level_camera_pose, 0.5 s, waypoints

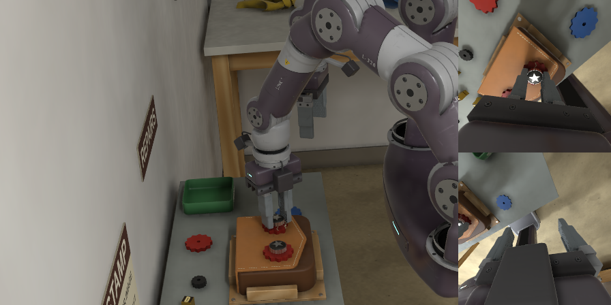R 118 683 1468, 0 100 1, 35 -1 94, 94. L 22 774 1244, 0 100 0, 89 0 45, 29. Base. Camera 857, -4 45 89, 100 9 0
R529671617500600501535499594094 L506693561500600500589500545029 B500500500

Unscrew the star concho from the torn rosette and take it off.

L505693561500600500598500482039
